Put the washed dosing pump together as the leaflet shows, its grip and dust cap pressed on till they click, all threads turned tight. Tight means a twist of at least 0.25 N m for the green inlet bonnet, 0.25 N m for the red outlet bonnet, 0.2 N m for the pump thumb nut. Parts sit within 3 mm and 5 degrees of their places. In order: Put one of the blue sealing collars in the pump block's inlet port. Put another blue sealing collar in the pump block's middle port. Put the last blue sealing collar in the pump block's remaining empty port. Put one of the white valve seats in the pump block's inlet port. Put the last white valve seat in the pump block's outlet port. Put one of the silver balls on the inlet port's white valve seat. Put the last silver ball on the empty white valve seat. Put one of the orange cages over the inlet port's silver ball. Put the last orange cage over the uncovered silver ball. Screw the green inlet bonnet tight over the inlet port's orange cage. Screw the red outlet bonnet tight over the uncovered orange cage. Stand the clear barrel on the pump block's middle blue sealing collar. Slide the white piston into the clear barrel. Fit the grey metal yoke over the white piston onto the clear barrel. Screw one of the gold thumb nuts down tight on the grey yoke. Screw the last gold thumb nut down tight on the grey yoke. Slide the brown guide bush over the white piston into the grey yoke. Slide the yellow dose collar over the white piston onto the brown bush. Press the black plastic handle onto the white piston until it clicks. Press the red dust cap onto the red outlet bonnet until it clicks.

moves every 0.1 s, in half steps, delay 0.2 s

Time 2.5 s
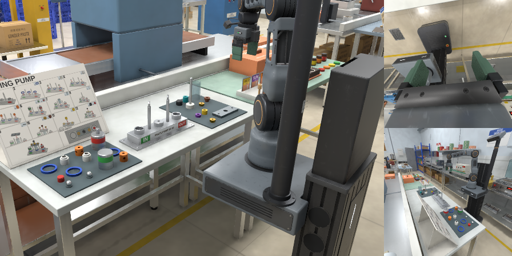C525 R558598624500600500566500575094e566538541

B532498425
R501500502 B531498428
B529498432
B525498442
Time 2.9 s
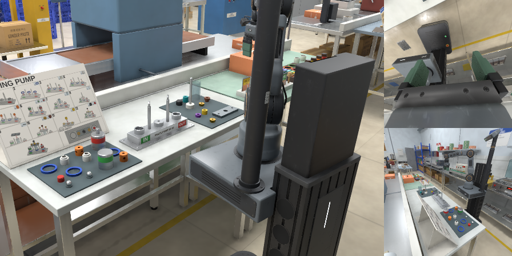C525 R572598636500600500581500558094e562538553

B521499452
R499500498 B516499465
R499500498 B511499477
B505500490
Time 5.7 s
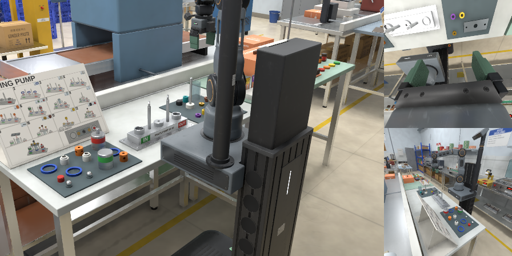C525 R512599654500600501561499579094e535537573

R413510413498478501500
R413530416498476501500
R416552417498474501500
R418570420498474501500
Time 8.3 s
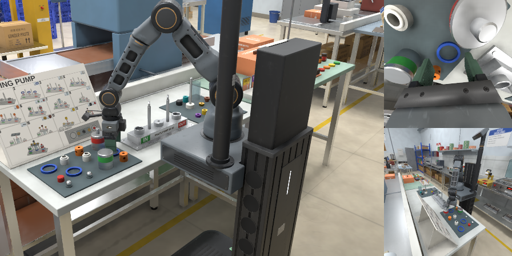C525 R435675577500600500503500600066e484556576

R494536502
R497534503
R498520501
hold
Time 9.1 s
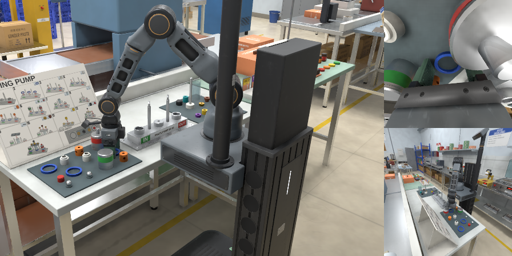C525 R434682578500600500503500600066e479561576

hold
hold
hold
hold
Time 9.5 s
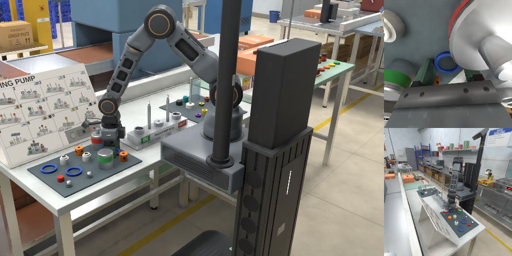C525 R434682578500600500503500600053e479561576

hold
R500480500
R501456502
R504424505500498500500
R509400514500494500500
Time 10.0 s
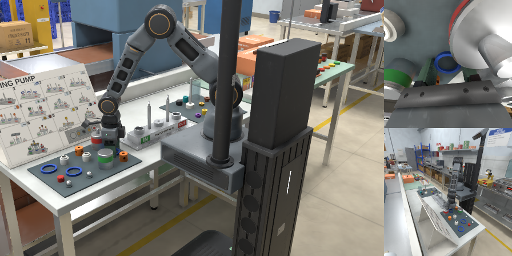C525 R434679578500600500503500600053e482558576

R528398537500486500500
R548418561499478498500
R566452586499470498500
R576488595502466499500
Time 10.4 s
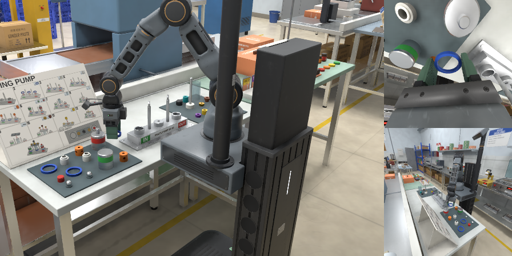C525 R440658585499600499493501600053e498547579

R570524588502472499500
R553548568502478499500
R533550540502486499500
R517540520
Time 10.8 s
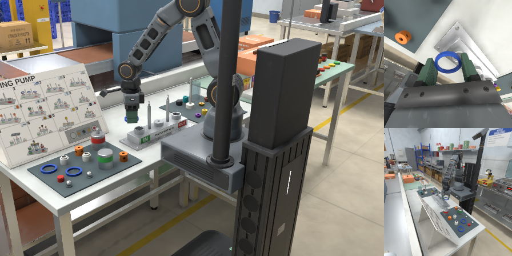C525 R454661603500600499473501596053e503545586

R505522506
R501508502
hold
hold
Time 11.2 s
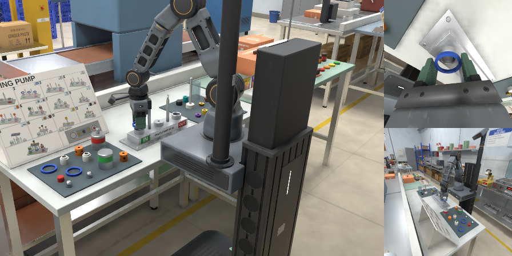C525 R456666606500600500470500596053e500547588

hold
R500506500
R501510502
R501512502
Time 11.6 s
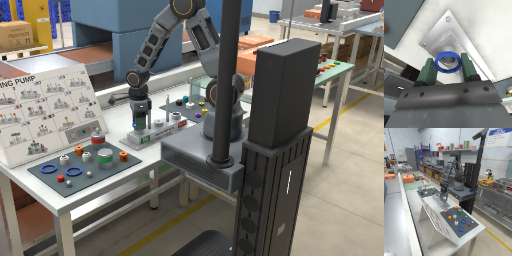C525 R456667606500600500470500596053e500547588

R500512500
R500518500
R500522500
R500524500
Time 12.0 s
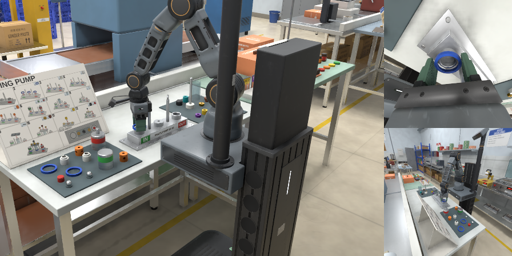C525 R456670606500600500470500596053e497548589

R500522500
R500514500
R500506500
hold
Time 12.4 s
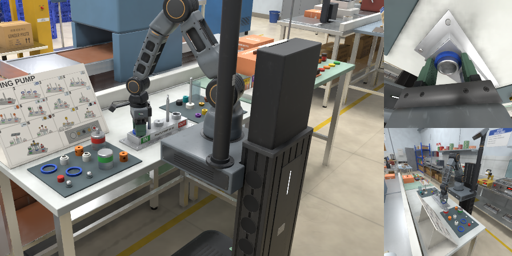C525 R456674606500600500470500596053e494550590

hold
R500500500
hold
hold
hold
R500500500500500500510
R500500500500500500508
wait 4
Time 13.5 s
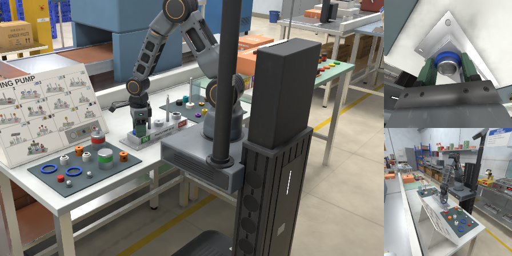C525 R456674606500600500471500596061e494550590

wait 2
R500484500
R500462500
R497432497500498500500
R491408492
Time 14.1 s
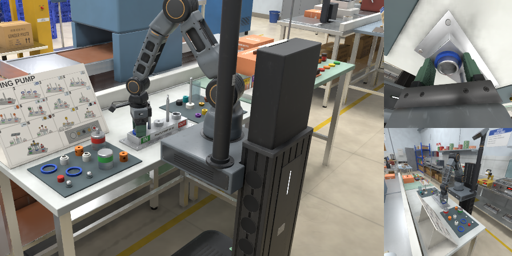C525 R456672606500600500470500596061e497548589

R472406476500496500500
R450416458500494500505
R426446439500494500500
R412476428500494500500
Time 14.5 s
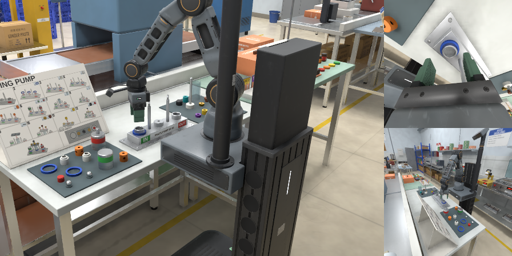C525 R450651601500600500468500595061e508542582

R407494421
R405500420
R404502418
R403504417
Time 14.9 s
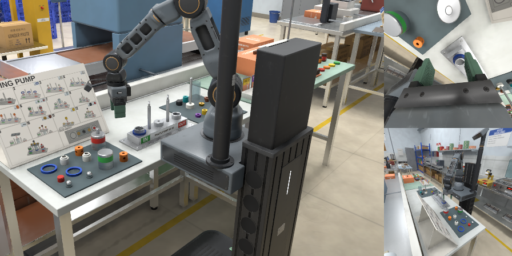C525 R433647586500600501465500594066e498546578

R404504418498504501500
R405506420498506501500
R404522421500506500500
R405540420500508500500
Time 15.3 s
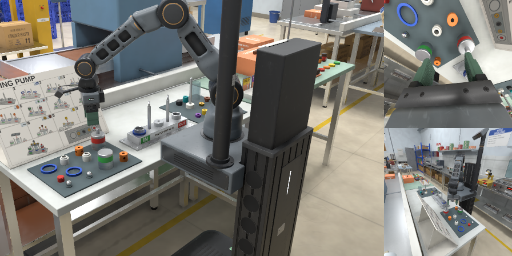C525 R413647569500600500467500594066e484556571

R411564423498510501500
R420580431500510503500
R435592447500508503500
R451592460498506501500
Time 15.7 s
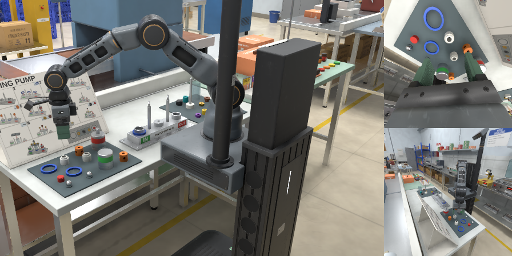C525 R394657552501600500473500596066e468575563

R474572478
R490548490
R497522500
hold
